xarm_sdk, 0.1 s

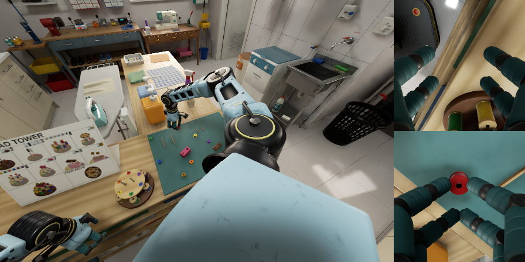R 486 -474 63, 0 -1 -100, -24 97 -1, 14, tips 19 -15 131, 19 15 131, -19 7 128, -19 -6 128. L 424 107 77, -1 0 -100, 99 -14 -1, 48, tips 19 32 131, 19 -32 131, -19 -32 131, -19 32 131. Base. Head -60 50. Camera 93 -68 684, 32 -55 -77, -86 -51 0
right.set_servo_cartesian([485.9, -473.9, 62.7, -179.4, 0.1, -166.4])
right.set_gripper_position(109)
right.move_thumb(18.7, -15.4, 130.6)
right.move_index(18.6, 15.1, 130.9)
right.move_middle(-18.6, 6.8, 127.6)
right.move_ring(-18.6, -6.1, 127.8)
left.set_servo_cartesian([423.6, 107.0, 76.9, -179.7, 0.0, 81.7])
left.set_gripper_position(366)
left.move_thumb(18.6, 32.0, 131.2)
left.move_index(18.6, -32.3, 131.0)
left.move_middle(-18.6, -31.6, 131.1)
left.move_ring(-18.6, 31.9, 131.0)
base.move(0.0, 0.0, 0.0)
head.move(-59.7, 50.5)

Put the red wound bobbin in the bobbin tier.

right.set_servo_cartesian([489.5, -403.8, 78.7, -180.0, -0.1, -167.6])
right.set_gripper_position(0)
right.move_thumb(18.7, -6.8, 127.6)
right.move_index(18.6, 2.7, 126.5)
right.move_middle(-18.6, 3.4, 126.1)
right.move_ring(-18.6, -2.3, 126.1)
left.set_servo_cartesian([423.9, 107.0, 76.7, -179.7, 0.1, 81.7])
left.set_gripper_position(365)
left.move_thumb(18.6, 32.1, 131.2)
left.move_index(18.6, -32.4, 131.3)
left.move_middle(-18.6, -31.7, 131.4)
left.move_ring(-18.6, 32.5, 131.1)
head.move(-59.6, 50.5)
